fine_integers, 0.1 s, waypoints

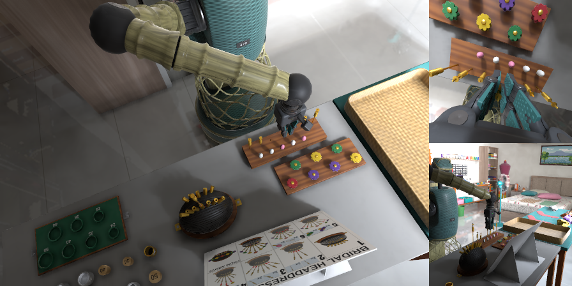R 655 -36 123, -4 0 -100, 0 -100 0, 11. Base. Camera 1040 -317 1001, -44 4 -90, 35 93 -13
65464,-3634,12323,31378,-62,-604,1075,0,0,0

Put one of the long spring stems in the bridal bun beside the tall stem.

65686,-3822,15539,31405,-77,-560,0,-38,0,3
